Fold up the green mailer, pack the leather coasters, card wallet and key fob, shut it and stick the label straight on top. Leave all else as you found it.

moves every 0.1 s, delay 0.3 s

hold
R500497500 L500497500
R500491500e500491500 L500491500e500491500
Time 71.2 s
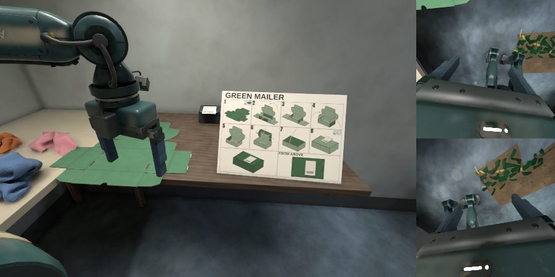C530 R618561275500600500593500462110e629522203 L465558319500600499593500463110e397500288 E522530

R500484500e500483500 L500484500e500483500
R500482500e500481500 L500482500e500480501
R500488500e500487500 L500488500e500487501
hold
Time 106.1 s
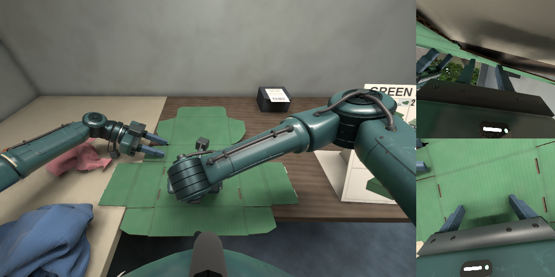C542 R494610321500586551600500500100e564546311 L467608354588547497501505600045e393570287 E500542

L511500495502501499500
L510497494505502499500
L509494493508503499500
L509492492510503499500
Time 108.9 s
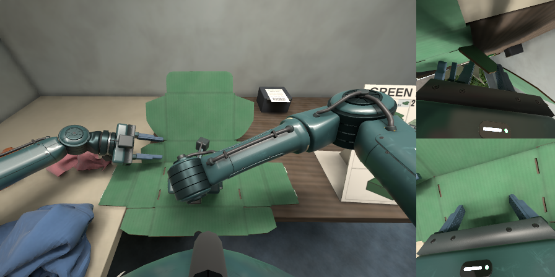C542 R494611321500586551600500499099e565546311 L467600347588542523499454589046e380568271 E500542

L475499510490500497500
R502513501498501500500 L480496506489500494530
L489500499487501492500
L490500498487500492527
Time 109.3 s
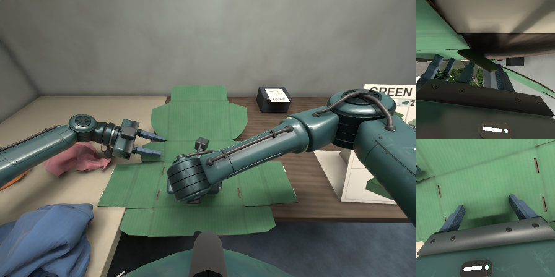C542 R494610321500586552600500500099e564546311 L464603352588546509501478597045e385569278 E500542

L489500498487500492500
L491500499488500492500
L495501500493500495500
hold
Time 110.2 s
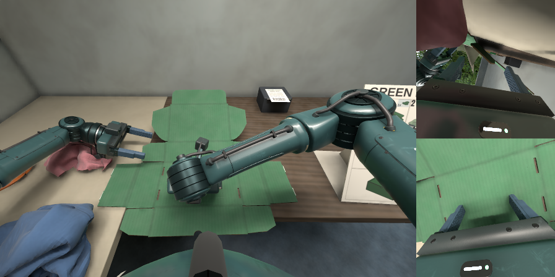C542 R494611321500586552600500500099e564546311 L455601352595531498500506600090e388571280 E500542

L500502502499500500500
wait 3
L501507498500500500510e498499499
L503513495500500500519
L504517494500499499500
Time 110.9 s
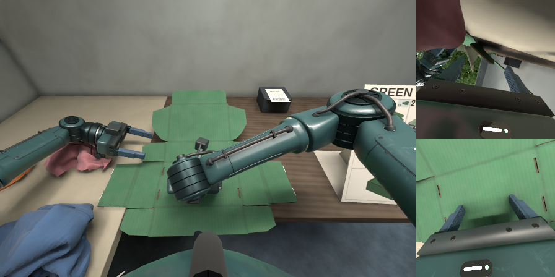C542 R494611321500586552600500500099e564546311 L455601352595531498500506600090e388571281 E500542

L506516495500499499508
L515511497
L525505499
L531503500
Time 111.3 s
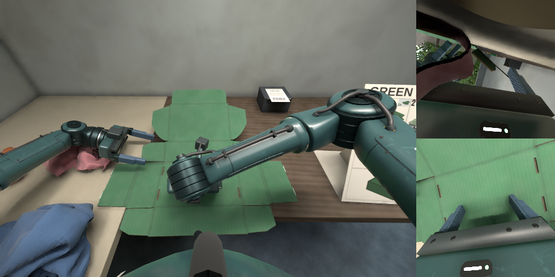C542 R494610321500586552600500500099e564546311 L456605350595531499500506600109e387571279 E500542

L530501500500500500485
L520499493
L507497487500499500473
L500494488
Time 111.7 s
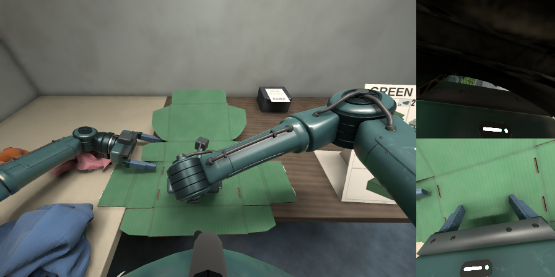C542 R494610321500586552600500500099e564546311 L465608349595531499499506600110e389574280 E500542

L500492492499500500476
L501489496
L501489496500501500478e494490498
L500491497e495492499
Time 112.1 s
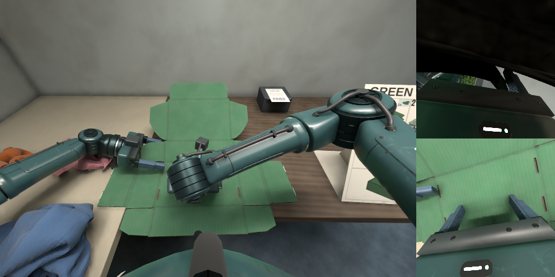C542 R494610321500586552600500500099e564546311 L470606344595531500498505600081e387574277 E500542

L500492497500500500478
L500494498
L500493498500500500479
L500494501500501502500
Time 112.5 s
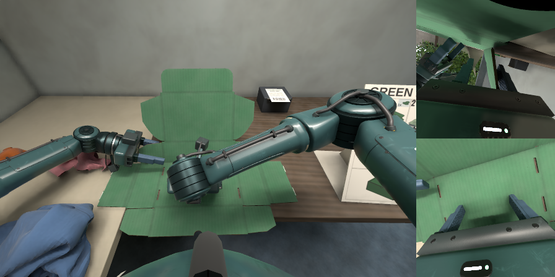C542 R494610321500586552600500500099e564546311 L470602342595531499499506600050e385571277 E500542

L501495503501501504482
L501497504502500505500
L502497501505500505500
L502498495512500506500
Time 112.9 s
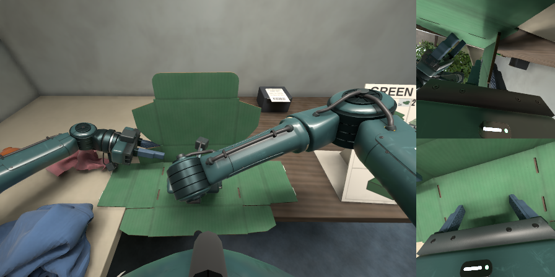C542 R494610321500586551600500500099e564546311 L470599342595532500498506600021e384569276 E500542

L501501490519500508500
L501503488524500507500
L502504487525500505508
L502506484523500503500
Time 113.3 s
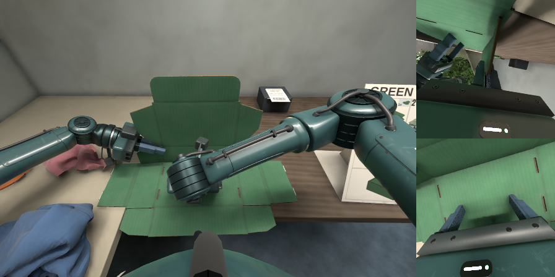C542 R494610321500586551600500500099e564546311 L470597342592540503498497600007e382567275 E500542

L503509481519500503516
L503513479514500502500
L503514480508501501500
L502508491498502500494
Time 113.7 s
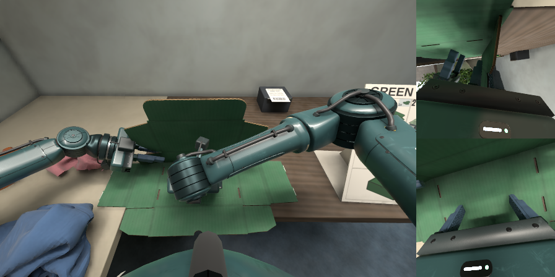C542 R494610321500586551600500500099e565546311 L470599337589543519498463593016e377565267 E500542

L502498503489502499490
L502493510484502498500
L502493512483502498504
L500496512484501498500
